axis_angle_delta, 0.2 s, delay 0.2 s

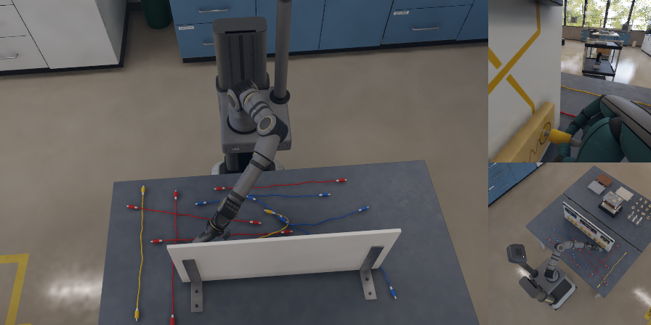R 664 -176 68, 65 -1 -76, -1 -100 0, 4, tips 14 26 90, 16 46 92, 5 38 52. Base. Camera 1232 -1 1574, -54 -1 -84, 4 100 -3

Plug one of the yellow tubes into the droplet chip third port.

position: 0.6 0.2 0.1; rotation: -0.04 -0.39 -0.92 4.1; gripper: 0.0; thumb: 0.5 3.0 -2.2; index: 0.8 -2.7 -2.8; middle: 0.0 -0.1 0.1
base: 0.0 0.0 0.0
